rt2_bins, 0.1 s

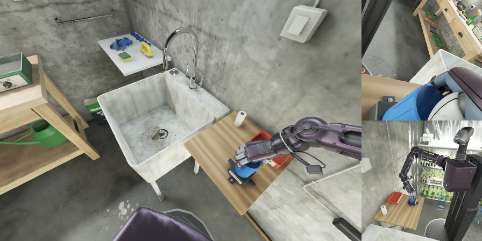R 394 -41 89, 0 0 -100, -57 82 0, 50, tips 13 8 105, 18 71 106, 3 70 106, -10 68 102, -23 70 92. Base. Camera 113 43 547, 52 37 -77, 58 -82 0

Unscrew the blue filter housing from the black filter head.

0 128 128 128 128 128 128 145 129 141 126 128 121 128 128 124 127 128 128 128 128 128 128 128 128 128
